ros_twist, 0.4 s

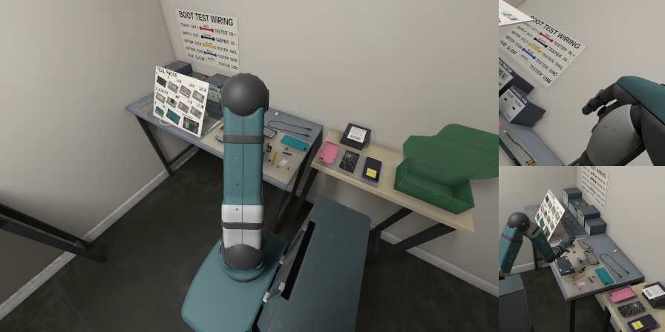R 369 -522 994, 37 -66 -65, 32 -57 76, 59, tips 15 -4 124, 15 97 125, 6 44 74. Base. Head -59 50. Camera -21 107 1540, 33 -55 -77, -86 -51 0

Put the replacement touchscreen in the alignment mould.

twist: {linear: {x: 0.087, y: -0.120, z: -0.059}, angular: {x: 0.66, y: -0.16, z: -0.06}}
gripper: {position: 0.059}
thumb: {thumb_x: 0.000, thumb_y: 0.000, thumb_z: 0.000}
index: {index_x: 0.000, index_y: 0.000, index_z: 0.000}
middle: {middle_x: 0.000, middle_y: 0.000, middle_z: 0.000}
cmd_vel: {linear: {x: 0.000, y: 0.000}, angular: {z: 0.000}}
head: {pan: 0.00, tilt: 0.00}
